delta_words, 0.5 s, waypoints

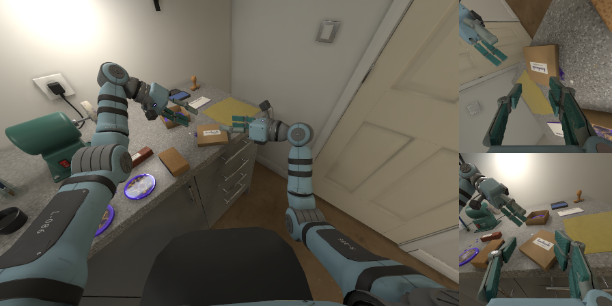R 3 321 444, -82 23 52, 56 25 79, 70. L -152 314 489, 69 67 27, -70 71 5, 50. Camera 422, 0 72 69, 100 0 0

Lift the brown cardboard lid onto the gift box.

R down 33 L down 32
